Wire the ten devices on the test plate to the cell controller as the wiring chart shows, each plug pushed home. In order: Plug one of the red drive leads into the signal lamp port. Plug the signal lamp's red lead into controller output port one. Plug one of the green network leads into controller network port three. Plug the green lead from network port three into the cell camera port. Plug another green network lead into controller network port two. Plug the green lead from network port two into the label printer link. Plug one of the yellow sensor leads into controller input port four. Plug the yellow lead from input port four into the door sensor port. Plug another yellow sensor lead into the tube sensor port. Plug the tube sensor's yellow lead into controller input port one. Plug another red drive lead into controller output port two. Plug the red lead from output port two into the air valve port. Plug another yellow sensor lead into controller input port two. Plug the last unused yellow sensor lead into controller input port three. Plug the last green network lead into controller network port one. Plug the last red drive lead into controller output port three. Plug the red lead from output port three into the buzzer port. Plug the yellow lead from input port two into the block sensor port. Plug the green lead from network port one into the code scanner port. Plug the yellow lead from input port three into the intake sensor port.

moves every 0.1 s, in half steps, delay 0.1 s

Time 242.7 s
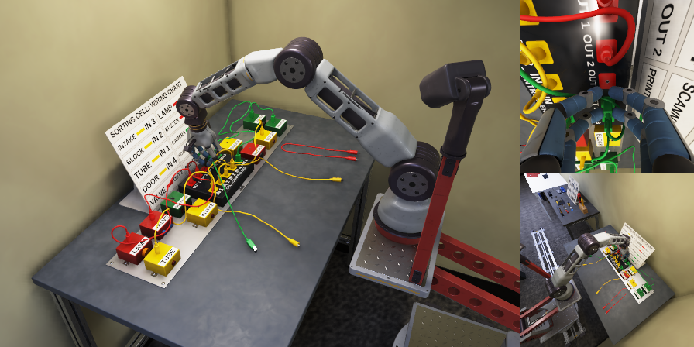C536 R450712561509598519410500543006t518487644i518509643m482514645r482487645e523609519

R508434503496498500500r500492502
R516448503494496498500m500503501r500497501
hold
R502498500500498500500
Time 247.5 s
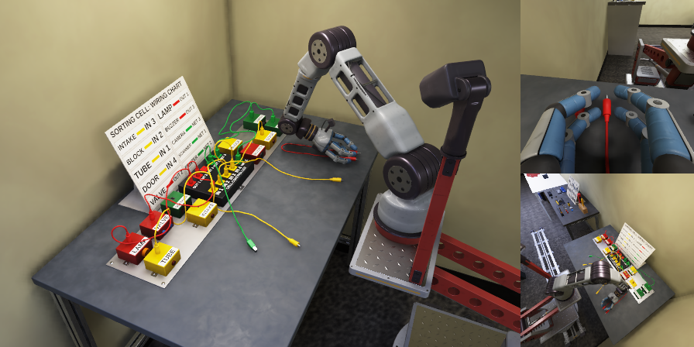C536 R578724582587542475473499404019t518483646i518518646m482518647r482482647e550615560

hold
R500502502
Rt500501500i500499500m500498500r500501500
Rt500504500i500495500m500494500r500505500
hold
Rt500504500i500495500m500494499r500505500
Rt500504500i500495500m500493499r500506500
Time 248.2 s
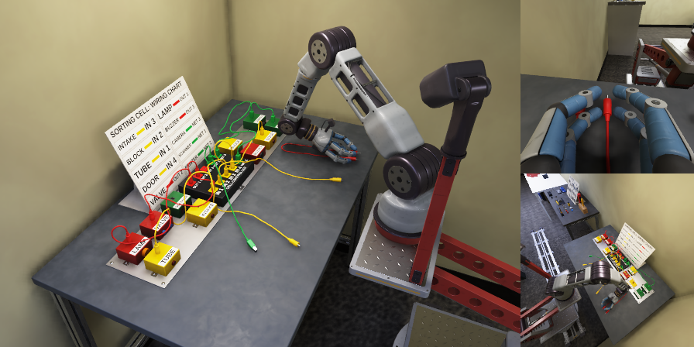C536 R578723582587542475473499404013t518486646i518515647m482515647r482484647e550615560

Rt500504500i500495500
Rt500504500i500495500m500499499r500501499
Rt500504500i500495500r500501499
Rt500504500i500495500
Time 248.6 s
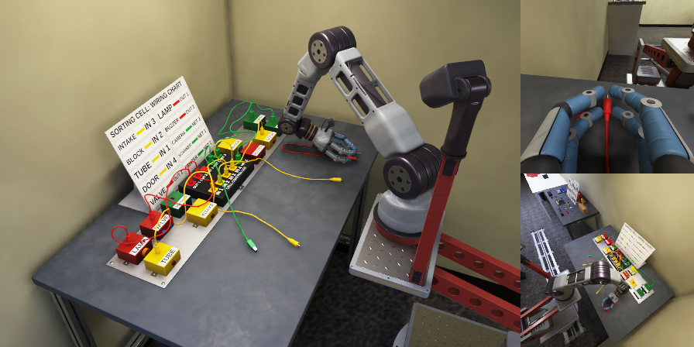C536 R578723582587542475473500404003t518491646i518509647m482513647r482486648e550615560

Rt500504501i500496500m500499500
Rt500501499i500496498m500495498r500505498
Rt500500499i500498498m500495499r500505499
Rt500498499i500501499m500496499
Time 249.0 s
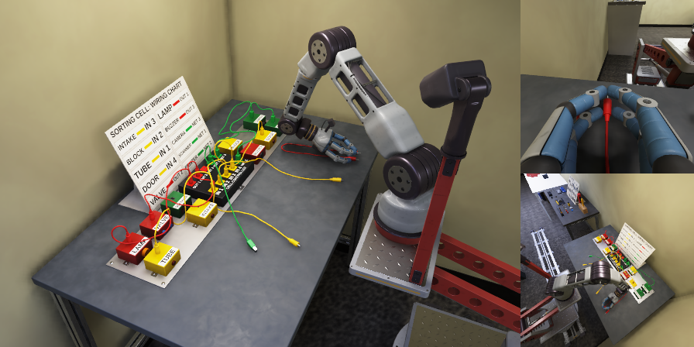C536 R578723582587542475473500404000t518493647i518507647m482513647r482485647e550615560

Rt500497500i500504500m500498500r500504500
hold
R500496500m500497499r500505499
R500490498m500496499r500506499
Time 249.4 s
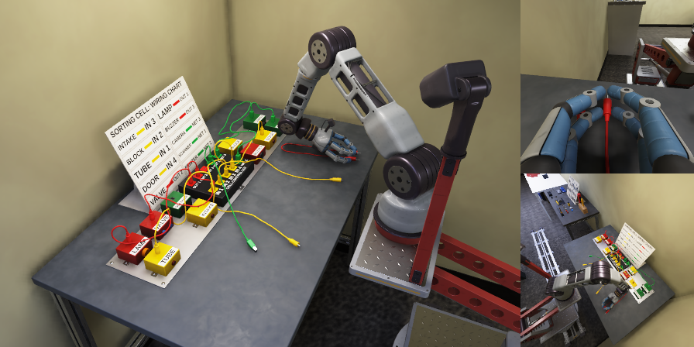C536 R578723582587542475473500404003t518490647i518509646m482513647r482486647e550615560

R502474498m500495499r500506499
R500460500r500507498
R500458500m500494499
R500468500m500493498r500507498
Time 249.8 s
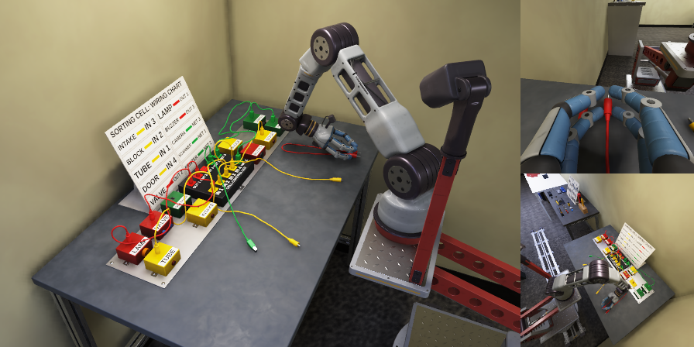C536 R578718582587542475473500404004t518490647i518510647m482514648r482487648e552611558

R500482500m500492498
Rm500492497r500508497
Rm500491497
Rr500509496
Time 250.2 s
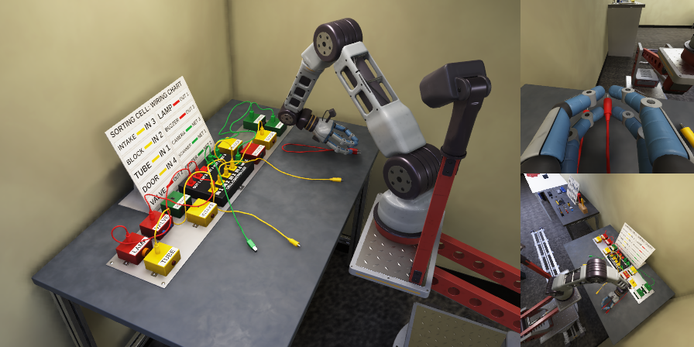C536 R578714582587542475473499404004t518490647i518510647m482513648r482487648e553608556

R498498500m500490496
R490492499504502504500r500509496
R476484494507504509500m500489495r500510496
R455470487511506515500
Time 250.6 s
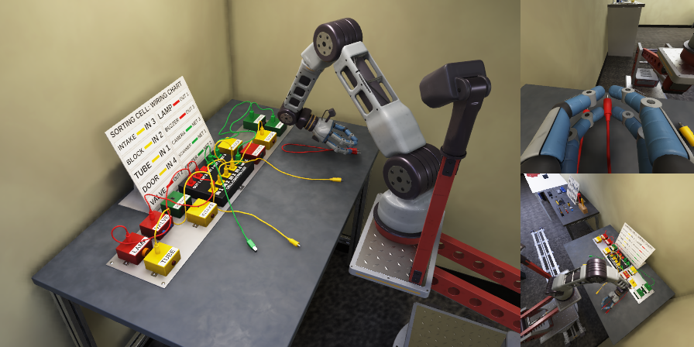C536 R577713582587543475472500404004t518490647i518510647m482513648r482487647e553608555

R435458484515508523500m500489495
R419448479518510529500m500488495r500511495
R409442476522512532500r500512495
R404438474524514532500
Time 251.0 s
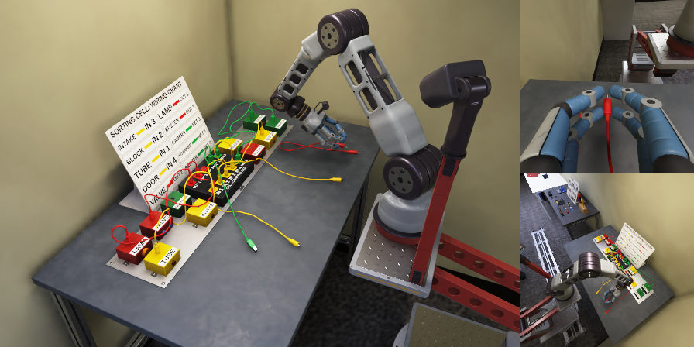C536 R563705578577559476466506406004t518490647i518510647m482513647r482487647e555598545

R404440474522514534500m500487495
R405442476522514534500r500513495
R405446476522514534500m500486494
R402456473522512534500r500514494
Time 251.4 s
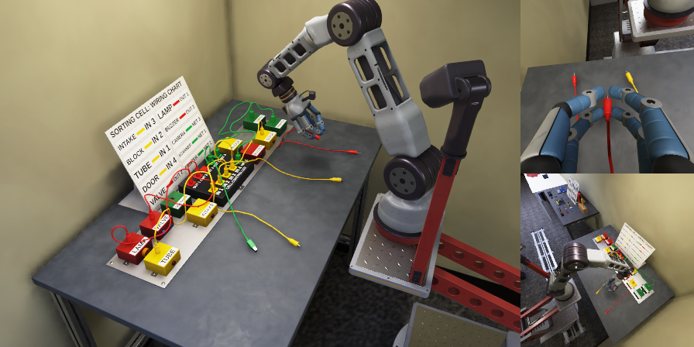C536 R542692573558580482455512412004t518490647i518510647m482513647r482487647e559587530

R400468473522512534500
R396484473522514534500m500485494
R392494473522514534500r500515494
R388502471522512534500
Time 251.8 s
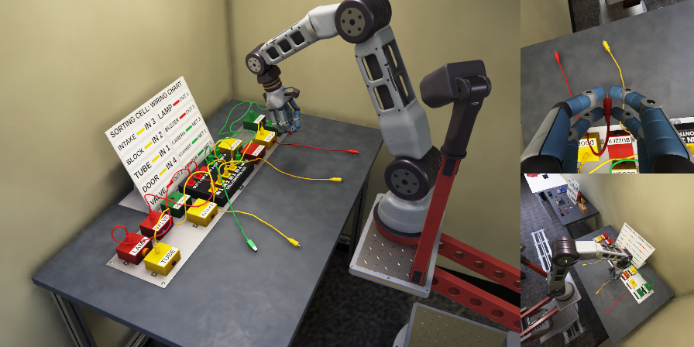C536 R519686567535593492443514419004t518490647i518510647m482512647r482487647e561581520

R386504470522512534500m500484493
R384508470524512534500r500516493
R384508470524512536500
R384508472524512536500m500483493r500517493
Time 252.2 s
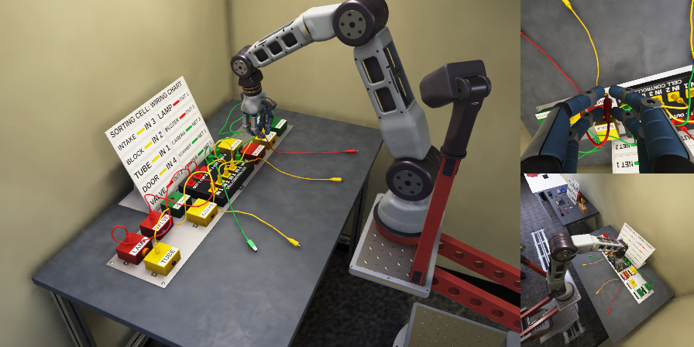C536 R493686561511599507433513427004t518490647i518510647m482512647r482488647e558581514

R386508472522512535500
R386510472522512534500
R389514475522512532500m500482492r500518492
R407528478518510527500
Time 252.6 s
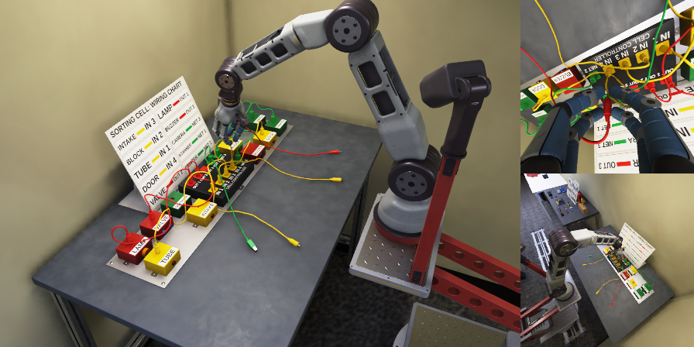C536 R468687556488596524424506436004t518490647i518510647m482512647r482488647e552583509

R431538483515506521500
R458548491509504513500m500481492r500519492
R480552497503502508500
R494542500502500504500
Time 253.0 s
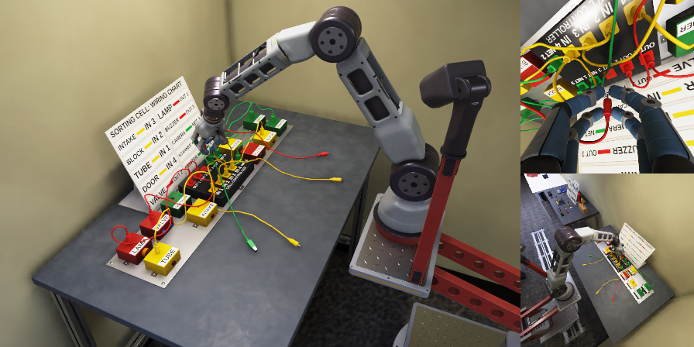C536 R452694552476591535420501441004t518490647i518510647m482512647r482488647e543588506

R500528500m500480491r500520491
hold
R500504500
Rm500479491r500521491
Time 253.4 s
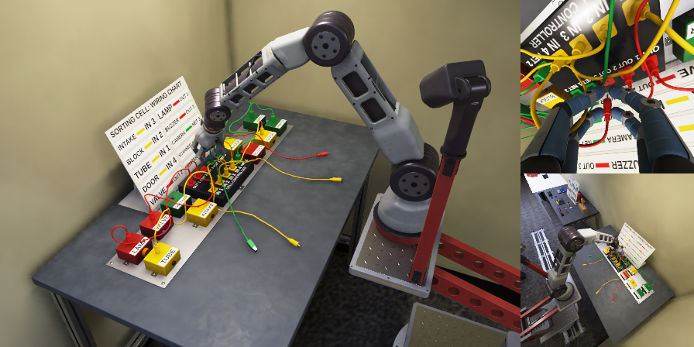C536 R451701552474590536419500441004t518490647i518510647m482512647r482488647e540590507

hold
Rm500479490
R500502500r500522490
R496514498m500478490
R492526497500498498500
R494530498m500478489
R498528498r500523489
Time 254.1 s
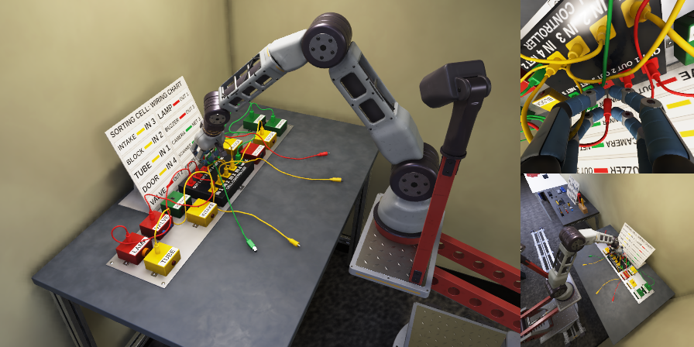C536 R450704552475590535420501440004t518490647i518510647m482512647r482488647e538591507

R500526500m500477489
R504520502
R512512505r500524489
R518506505m500477488
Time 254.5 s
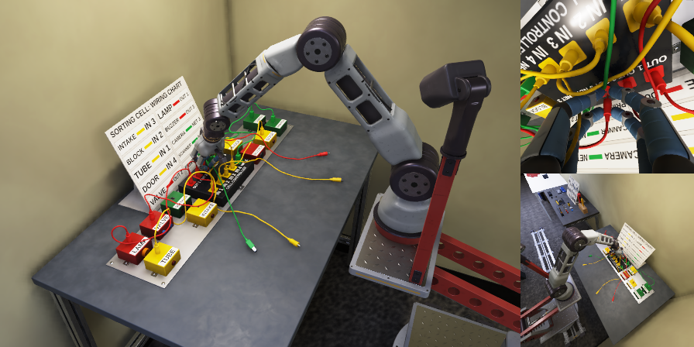C536 R450709552475590535420501440004t518490647i518510647m482512647r482488647e535593508

R520502505m500476488r500524488
R518498505r500525488
R504498502
R488498497
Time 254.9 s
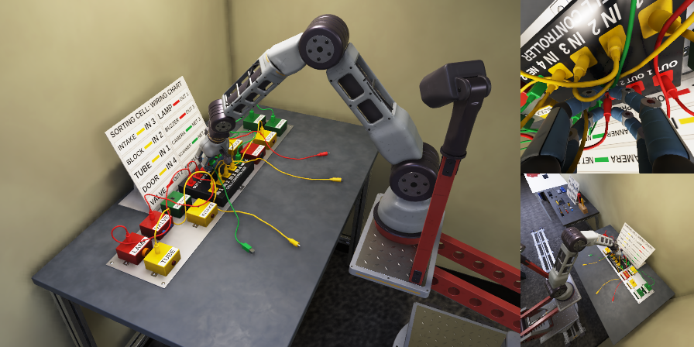C536 R454710553475590535420501440004t518490647i518510647m482512647r482488647e537592509

R482500493r500525487
R486500493m500475487r500526487
R492504497
R498508500
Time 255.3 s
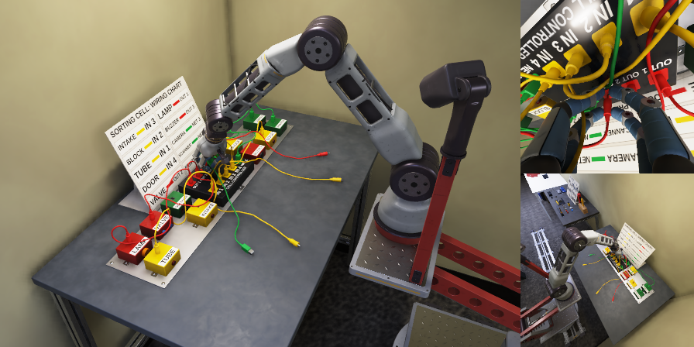C536 R451710552475590535420501440004t518490647i518510647m482512647r482488647e536593508

R500512500m500474487r500526486
R500510500r500527486
R500508500m500474486
hold
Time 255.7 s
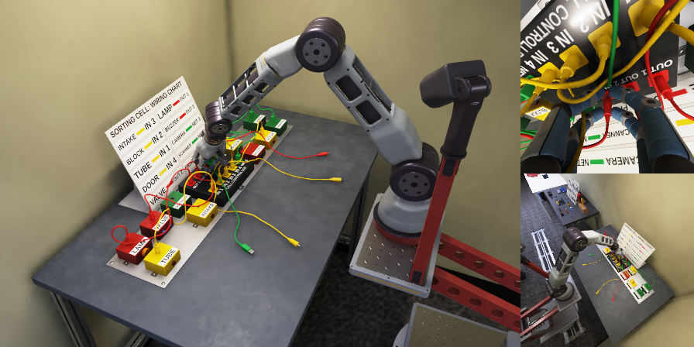C536 R451711552475590536420501440004t518490647i518510647m482512647r482488647e535594509

Rr500527486
Rm500473486
R502504502498502498500
R502504502491502491500r500528485
R500502502481500483500
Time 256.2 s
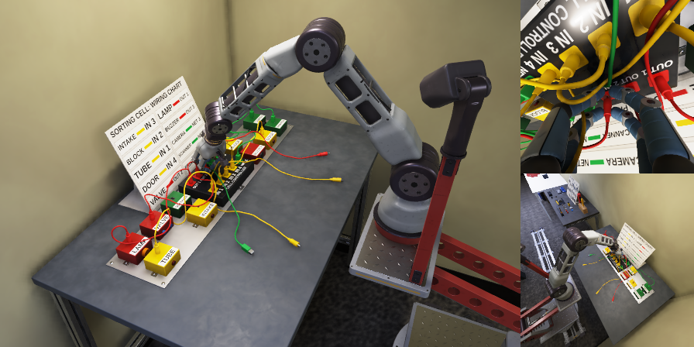C536 R451711552475590535420501440004t518490647i518510647m482512647r482488647e535594509

R500502502475500480500
R500506502475500480500m500472485
R500512500483500487500r500529485
R500516498
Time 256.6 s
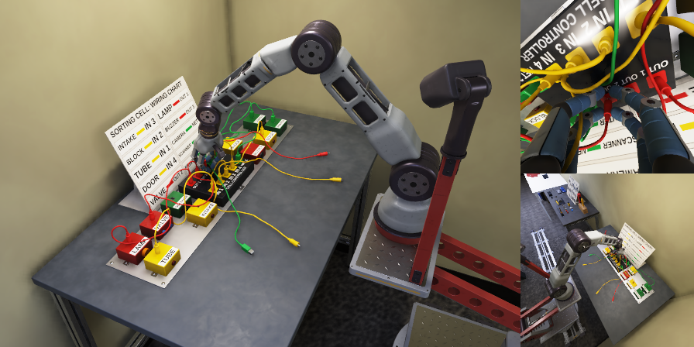C536 R451711552487597521420502440004t518490647i518510647m482512647r482488647e532597513

R502520498r500529484
R504522500m500472485
R504524498r500530484
R504526498
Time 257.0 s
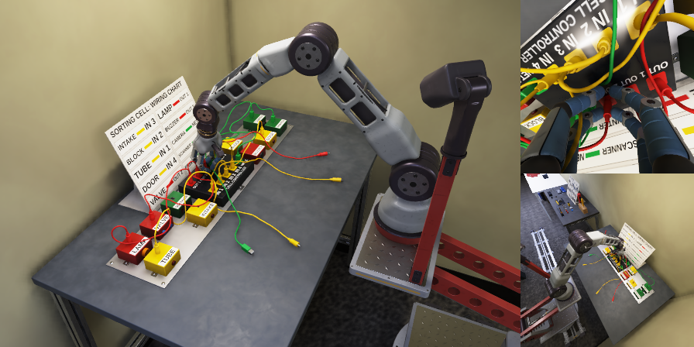C536 R450712552488597519420501440004t518490647i518510647m482512646r482488647e531598513

Rm500471485
hold
hold
R502510500m500470485r500530484
R502502502t500501500i500498500m500484494r500516493
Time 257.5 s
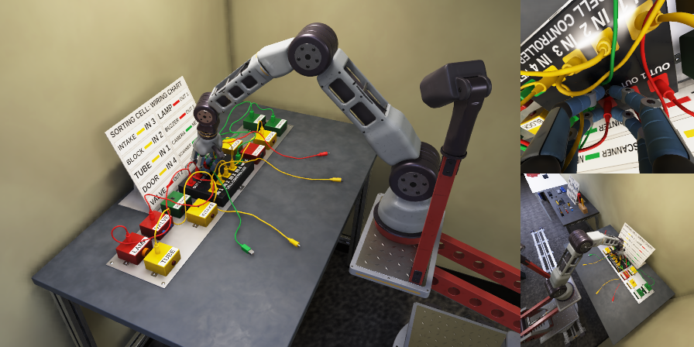C536 R450713552487597519420501440004t518490646i518510647m482512646r482488646e531599514

R502502502t500505500i500495500m500496499r500505499
Rm500498500r500501500
Rt500505500i500495500m500499499r500501500
Rt500496500i500503500m500496499r500502500
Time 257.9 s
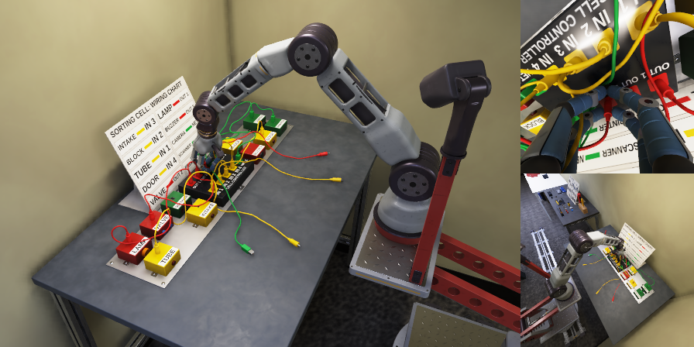C536 R451713552488598518420502440000t518493647i518507647m482514647r482488647e531599514

Rt500491500i500507500m500499499r500499500
Rt500486499i500510499m500503499r500495499
Rt500485499i500511500m500506499r500492499
Rt500488499m500506499
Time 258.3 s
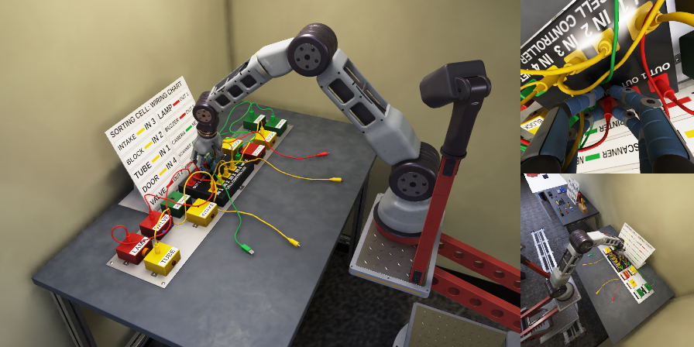C536 R451713552489598518420502440010t518486647i518512647m482515647r482486647e531599514

R500500500t500492499m500505499r500496500
Rt500496500m500504500r500499500
Rt500500501
Rt500505501
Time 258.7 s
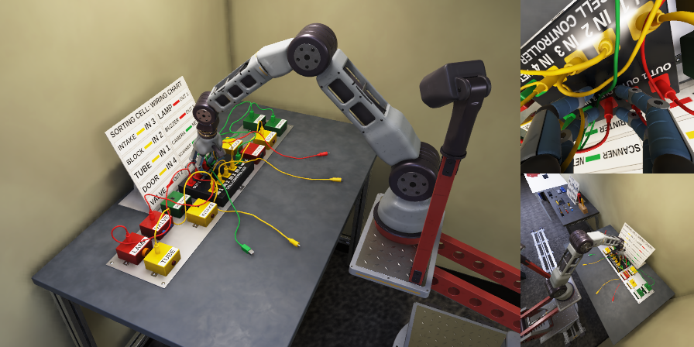C536 R451713552489598518420502440030t518474645i518520647m482521646r482480646e531599514

Rt500506501m500500501
Rt500505500
R500498500m500499500
R500490500m500498500
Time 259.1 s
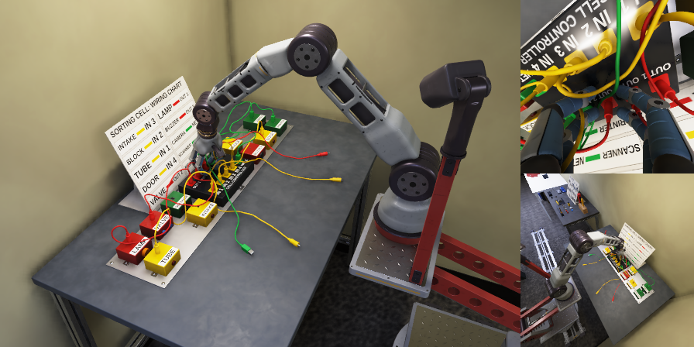C536 R451713552489598518420502440025t518479647i518520647m482522647r482480646e531599514

R500480500
R500460500
R502444502
R512434505498496496500
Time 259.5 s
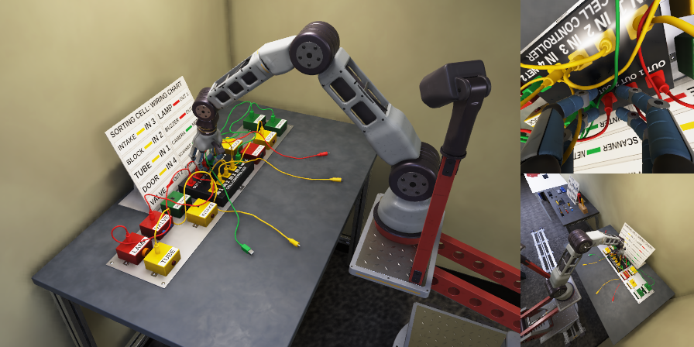C536 R451708552489598518420502440024t518480646i518520647m482520647r482480646e533597513

R527436510495492490500
R553448519493486480500
R576464527490480471500t500501500i500498499m500498500r500501500
R594476534488476465500i500496498m500497499r500503499
